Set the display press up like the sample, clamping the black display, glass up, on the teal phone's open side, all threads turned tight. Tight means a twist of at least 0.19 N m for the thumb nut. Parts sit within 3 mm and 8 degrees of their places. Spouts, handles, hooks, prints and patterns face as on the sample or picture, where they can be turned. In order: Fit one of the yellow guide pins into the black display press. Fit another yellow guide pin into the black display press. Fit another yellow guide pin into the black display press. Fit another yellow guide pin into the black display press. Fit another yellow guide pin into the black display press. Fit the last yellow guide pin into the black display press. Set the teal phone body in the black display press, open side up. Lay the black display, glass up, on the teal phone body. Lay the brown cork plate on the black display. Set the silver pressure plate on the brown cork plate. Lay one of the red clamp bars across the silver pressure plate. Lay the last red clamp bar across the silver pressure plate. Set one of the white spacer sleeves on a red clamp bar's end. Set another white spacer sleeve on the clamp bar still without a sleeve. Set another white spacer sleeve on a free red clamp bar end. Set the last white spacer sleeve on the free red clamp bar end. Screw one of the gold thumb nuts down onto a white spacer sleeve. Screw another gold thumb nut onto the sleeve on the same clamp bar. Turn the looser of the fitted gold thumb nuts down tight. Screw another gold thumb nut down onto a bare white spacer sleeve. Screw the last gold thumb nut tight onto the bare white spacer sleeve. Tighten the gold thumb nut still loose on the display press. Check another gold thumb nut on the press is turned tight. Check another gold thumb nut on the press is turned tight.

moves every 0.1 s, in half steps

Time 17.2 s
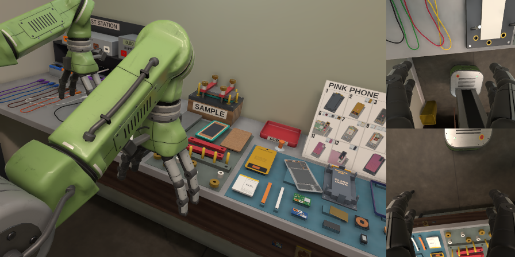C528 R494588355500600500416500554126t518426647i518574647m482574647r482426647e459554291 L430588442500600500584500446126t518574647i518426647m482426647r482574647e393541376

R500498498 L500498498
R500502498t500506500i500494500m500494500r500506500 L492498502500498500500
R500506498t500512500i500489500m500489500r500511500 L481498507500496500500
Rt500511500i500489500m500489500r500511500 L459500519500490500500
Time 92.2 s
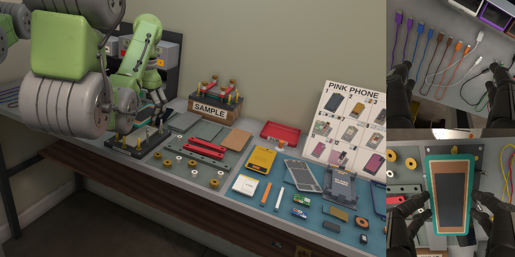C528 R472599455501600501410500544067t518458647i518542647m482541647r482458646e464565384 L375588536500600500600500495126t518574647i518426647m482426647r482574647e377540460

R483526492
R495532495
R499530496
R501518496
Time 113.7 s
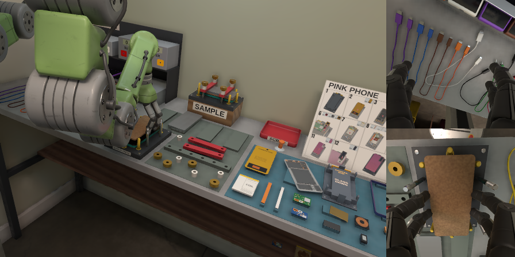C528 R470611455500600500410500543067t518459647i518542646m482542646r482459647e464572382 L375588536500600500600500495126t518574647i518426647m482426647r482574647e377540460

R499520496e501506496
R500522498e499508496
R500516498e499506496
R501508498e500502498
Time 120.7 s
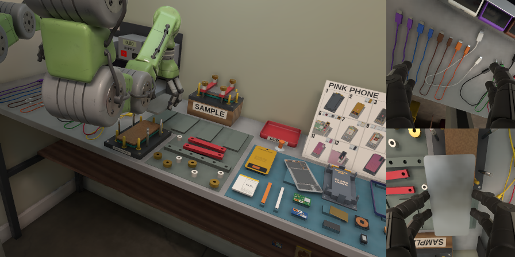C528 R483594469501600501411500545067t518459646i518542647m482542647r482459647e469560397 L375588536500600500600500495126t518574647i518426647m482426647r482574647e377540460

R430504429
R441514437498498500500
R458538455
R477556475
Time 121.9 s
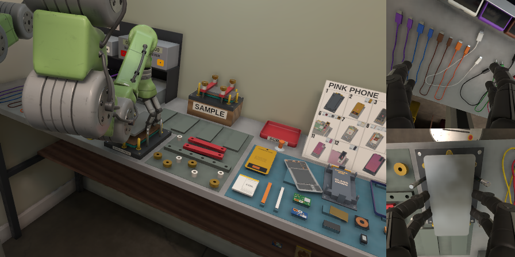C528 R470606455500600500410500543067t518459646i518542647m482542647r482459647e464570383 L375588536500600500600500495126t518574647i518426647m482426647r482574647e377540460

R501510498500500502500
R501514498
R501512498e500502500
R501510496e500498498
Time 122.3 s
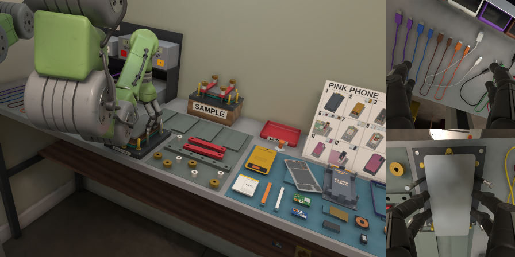C528 R470609455500600500410500543067t518459646i518542647m482542647r482459647e464571382 L375588536500600500600500495126t518574647i518426647m482426647r482574647e377540460

R499510496e500500498
R499512496e500502498
R500512498e500502498
R501510498e500502500
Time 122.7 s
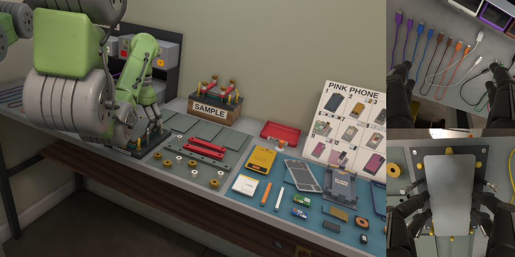C528 R470612455500600500410500543067t518459646i518542647m482542647r482459647e464571381 L375588536500600500600500495126t518574647i518426647m482426647r482574647e377540460

R501506498
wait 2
Rt500509499i500487498m500486498r500513498
Rt500503500i500496500m500495500r500505500
Rt500499500i500501500m500501500r500499500
Rt500499500i500501500m500501500r500499500
Rt500498500i500502500m500502500r500498500
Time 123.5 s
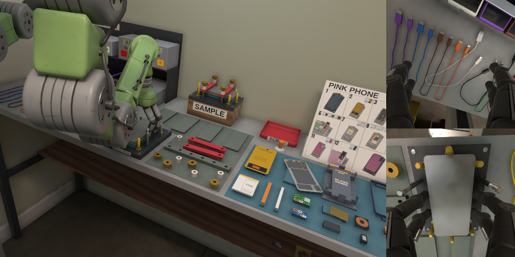C528 R470613455500600500410500543071t518457646i518544647m482544647r482457647e464572381 L375588536500600500600500495126t518574647i518426647m482426647r482574647e377540460

R499494496t500498500i500502500m500502500r500498500
R499482496t500495500i500504500m500505500r500495500
R501466498t500496500m500503500r500496500
R501446498i500502500
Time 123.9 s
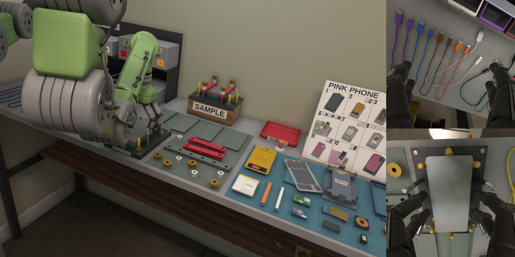C528 R470609455500600500410499544078t518453647i518547647m482547647r482453647e464570381 L375588536500600500600500495126t518574647i518426647m482426647r482574647e377540460

R501434498
R500446498
R501468496
hold
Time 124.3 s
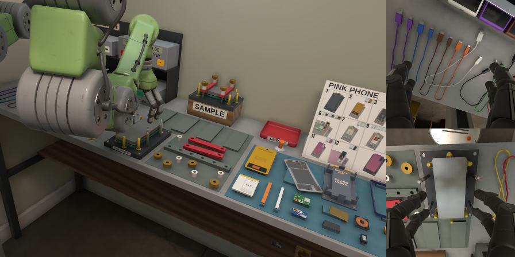C528 R470599455499600500410499543079t518452647i518547647m482548647r482453647e464563383 L375588536500600500600500495126t518574647i518426647m482426647r482574647e377540460

R501496498
hold
hold
R500496498t500504500i500497500m500497500r500503500
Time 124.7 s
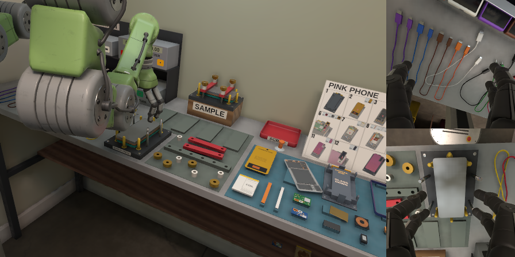C528 R470599455500600500410500543079t518452647i518547647m482548647r482453647e464563383 L375588536500600500600500495126t518574647i518426647m482426647r482574647e377540460

R500492498t500509500i500492500m500492500r500508500
Rt500512500i500488500m500488500r500512500
R501496496t500512500i500488500m500488500r500512500
Rt500511500i500488500m500488500r500512500
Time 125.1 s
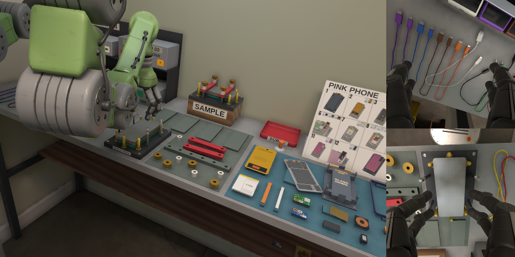C528 R470598455500600500410500543058t518464647i518537647m482537647r482463647e464562383 L375588536500600500600500495126t518574647i518426647m482426647r482574647e377540460

Rt500512500i500488500m500488500r500512500
Rt500512500i500488500m500488500r500512500
Rt500502499i500496499m500496499r500504499
Rt500501500i500499500m500499500r500501500 B494499500
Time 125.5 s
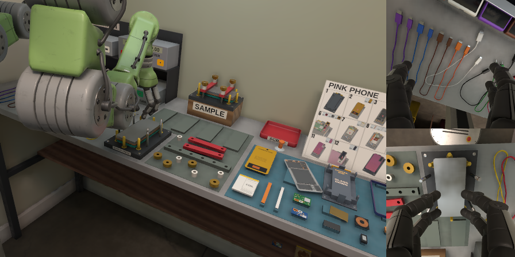C528 R470597455500600500410500544033t518476646i518525647m482525647r482475647e464562383 L375588536500600500600500495126t518574647i518426647m482426647r482574647e377540460

Rt500502500i500496500m500496500r500504500 B481495500
R499498494t500505499i500494499m500494499r500506499 B466491500
Rt500500501i500499500m500499500r500501500 B457489500
Rt500501500i500499500m500499500r500501500 B459490500
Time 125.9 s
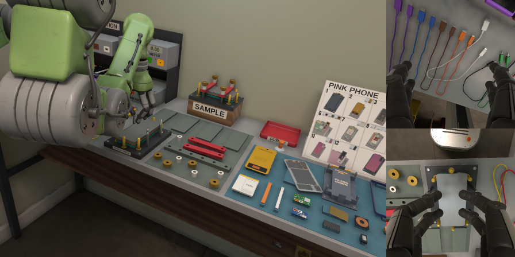C528 R467598444499600500410500544027t518478646i518522646m482522646r482478646e460562371 L372589526500600499600500495126t518574647i518426647m482426647r482574647e373540448

Rt500504499i500494498m500494498r500506498 B469492500
Rt500501500i500500501m500500501r500500501 B485496500
Rt500504499i500494499m500494499r500506499
Rt500499501i500502501m500502501r500498501
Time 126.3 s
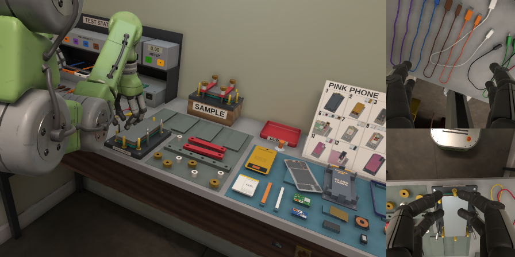C528 R463597433500600501410499543024t518480646i518520646m482520646r482480646e457562363 L368587514500600501600500495126t518574647i518426647m482426647r482574647e371540441

hold
hold
hold
hold
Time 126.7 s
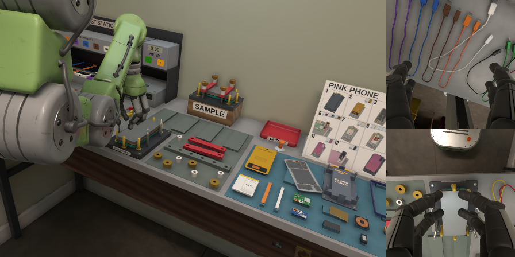C528 R464598436499600500410500544025t518479647i518521646m482521646r482479646e457562363 L369588517500600500600500495126t518574647i518426647m482426647r482574647e371540441

hold
hold
hold
hold
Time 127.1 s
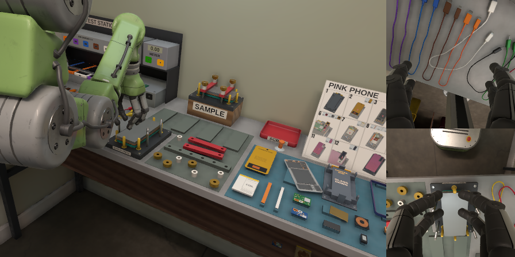C528 R464598436500600500410500543025t518479647i518521646m482521646r482479646e457562364 L369588517500600500600500495126t518574647i518426647m482426647r482574647e371540441

R515498500500512500500
R533496502500526498500e512494514
R565498511500546498500e520484522 Le500500502
R590498521500562500500
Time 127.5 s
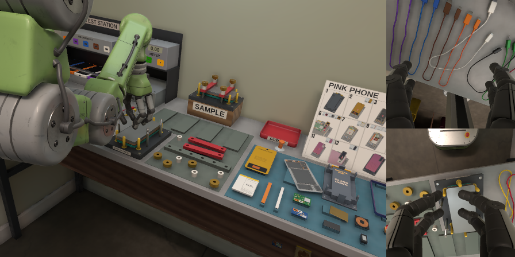C528 R471597437500600499419501559025t518479647i518521646m482521646r482479646e460560366 L369588517500600500600500495126t518574647i518426647m482426647r482574647e371540441

R604500527500572500500
R609500530502576500500
R608498528501578498500
R609500524501578498500
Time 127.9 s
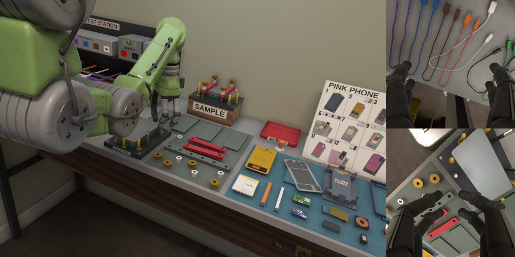C528 R493598444499600499461501592025t518479647i518521646m482521646r482479646e469560375 L369588517500600500600500495126t518574647i518426647m482426647r482574647e371540441

R607512524501576498500
R607530524501576498500
R606552527501576498500
R601568524501572498500
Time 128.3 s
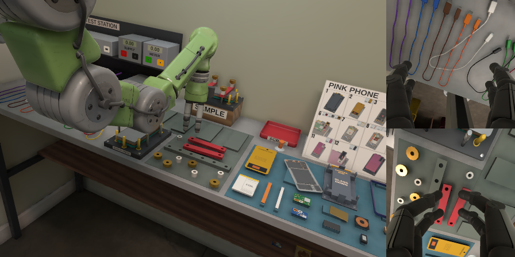C528 R515604450499600499515501599026t518479647i518521646m482521646r482479646e480562385 L369588517500600500600500495126t518574647i518426647m482426647r482574647e371540441

R577560518501556498500
R550540510504536499500
R524518504503518497500
hold
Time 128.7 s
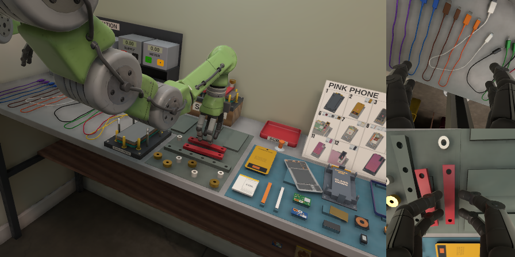C528 R527614453499600499543501590026t518479647i518521646m482521646r482479646e487561388 L369588517500600500600500495126t518574647i518426647m482426647r482574647e371540441

hold
hold
hold
hold
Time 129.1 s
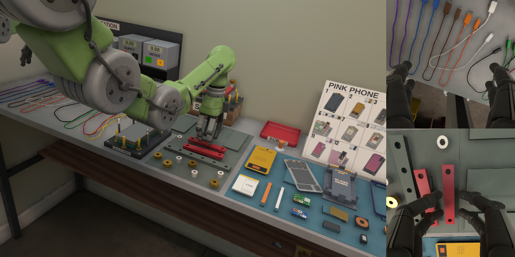C528 R527614453500600499544500590026t518479647i518521646m482521646r482479646e486561388 L369588517500600500600500495126t518574647i518426647m482426647r482574647e371540441

R500500498
R499500496
hold
hold
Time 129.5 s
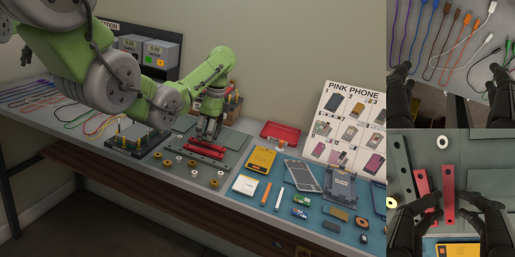C528 R527614453500600499544500590026t518479647i518521646m482521646r482479646e486562388 L369588517500600500600500495126t518574647i518426647m482426647r482574647e371540441

hold
R501504496
R500508494502500501500
R500506494
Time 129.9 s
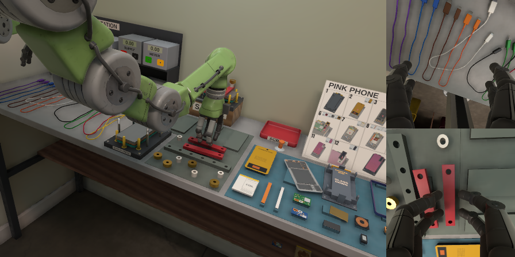C528 R527615453500600500544500590026t518479647i518521646m482521646r482479646e486562388 L369588517500600500600500495126t518574647i518426647m482426647r482574647e371540441

hold
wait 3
R499502496
R499508496
R499514496498500500500
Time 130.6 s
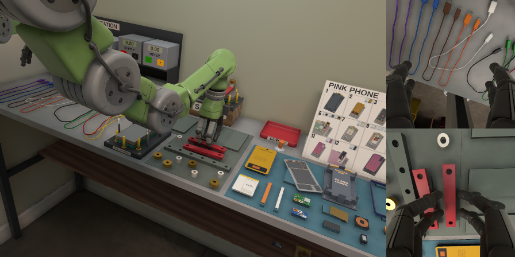C528 R527616453500600500544500590026t518479647i518521646m482521646r482479646e486563387 L369588517500600500600500495126t518574647i518426647m482426647r482574647e371540441

R501516496
R501512498
R500506498
hold
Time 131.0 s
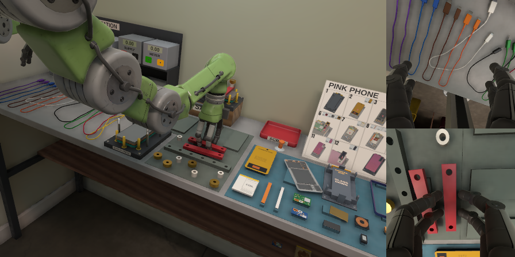C528 R527619453499600499544501590026t518479647i518521646m482521646r482479646e486563387 L369588517500600500600500495126t518574647i518426647m482426647r482574647e371540441

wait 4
R501498496
hold
hold
hold
Rt500505500i500496500m500496500r500505500
R499500496
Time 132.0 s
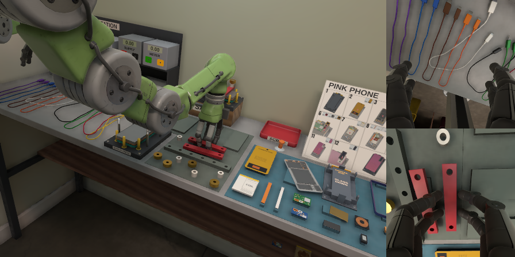C528 R527619452500600500544501590024t518480647i518520646m482521646r482480646e486563387 L369588517500600500600500495126t518574647i518426647m482426647r482574647e371540441

Rt500505500i500496500m500496500
Rt500501500i500501500m500495500r500505500
Rt500503499i500496499m500496499r500504499
R500498498t500507497i500490497m500491497r500509497
R498484499t500511495i500484494m500486494r500514494
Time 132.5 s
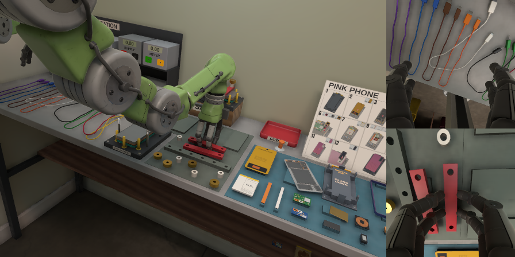C528 R527619452499600499544501590018t518484647i518518646m482517647r482484647e486563387 L369588517500600500600500495126t518574647i518426647m482426647r482574647e371540441

R490464501m500485494r500514494
R470434503t500510496r500514494
R446414507
R421412516
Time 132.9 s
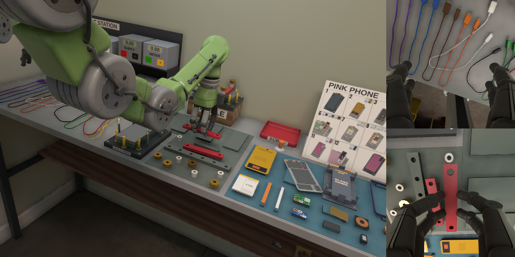C528 R519605454500600500544500590017t518485646i518517646m482517646r482484646e484562388 L369588517500600500600500495126t518574647i518426647m482426647r482574647e371540441

R404426520500500500500
R396454522
R396478522
R398494522
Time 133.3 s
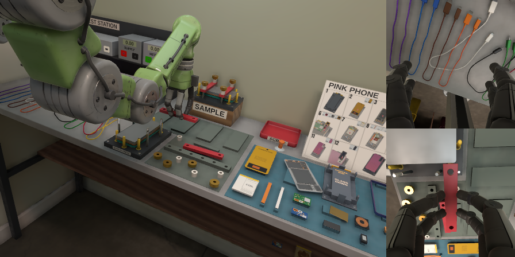C528 R498597459500600500544500590017t518485646i518517646m482517646r482484646e475560390 L369588517500600500600500495126t518574647i518426647m482426647r482574647e371540441

R398498520
R402500519
R411500516
R435506512
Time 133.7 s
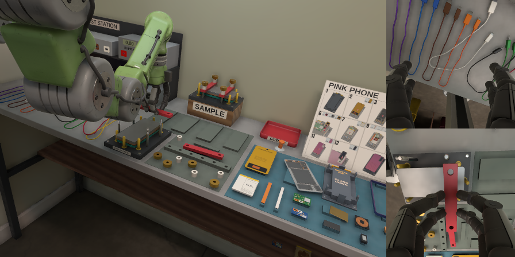C528 R478597463500600500544500590017t518485646i518517646m482517646r482484646e466561391 L369588517500600500600500495126t518574647i518426647m482426647r482574647e371540441

R458512506
R482510501
R495502497
hold
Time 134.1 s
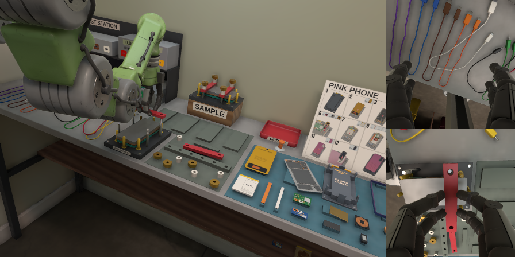C528 R475599464500600500544500590017t518485646i518517646m482517646r482484646e463562392 L369588517500600500600500495126t518574647i518426647m482426647r482574647e371540441

hold
R501502496500498500500t500511496i500483493m500483493r500516493
R499506496t500514494i500478491m500479490r500520491
R499508496t500515494i500478490m500478490r500521490
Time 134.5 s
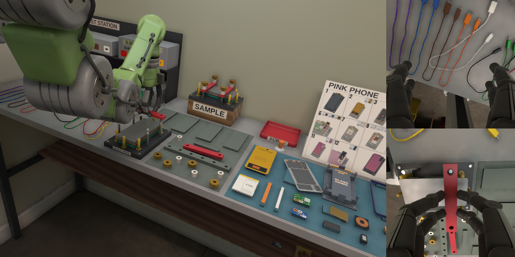C528 R474600464500600500543500590016t518485646i518517646m482516646r482485646e463563392 L369588517500600500600500495126t518574647i518426647m482426647r482574647e371540441

R501510496
R501516498
R501522498
R501524496
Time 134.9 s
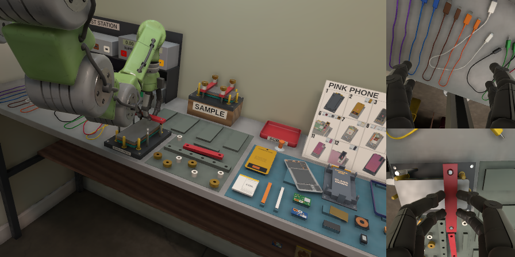C528 R475604464500600499543501590016t518485646i518517646m482516646r482485646e463565391 L369588517500600500600500495126t518574647i518426647m482426647r482574647e371540441

R501524496
R499524496
R500522498
R501516498
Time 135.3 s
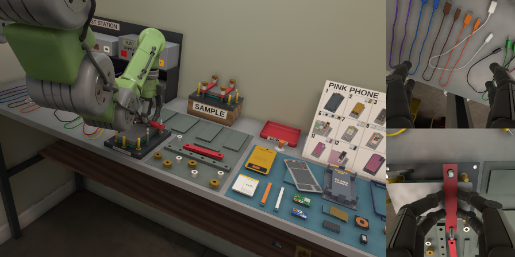C528 R474610464500600499543500590016t518485646i518517646m482516646r482485646e463567390 L369588517500600500600500495126t518574647i518426647m482426647r482574647e371540441

R501508498
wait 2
R501498496
hold
Rt500511495i500483493m500483493r500516493
Rt500504499i500494498m500494498r500506498
Rt500499500i500501500m500501500r500499500
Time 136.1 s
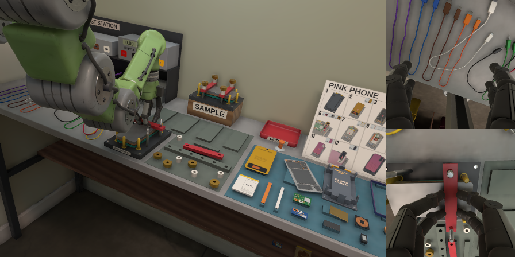C528 R475610464500600500543500590017t518484646i518517646m482517646r482484646e463567390 L369588517500600500600500495126t518574647i518426647m482426647r482574647e371540441

R501496496t500499500i500501500r500499500
Rt500498500i500502500m500502500r500499500
Rt500498500i500502500m500502500r500498500
R500496498t500497500i500503500m500503500r500497500
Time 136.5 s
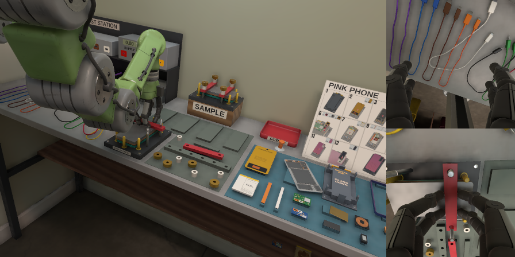C528 R475610464500600500543500590022t518482647i518520646m482520646r482482646e463567390 L369588517500600500600500495126t518574647i518426647m482426647r482574647e371540441

R503484497
R509472494t500497500i500501500r500497500
R527474485500498500500i500501500
R547484476
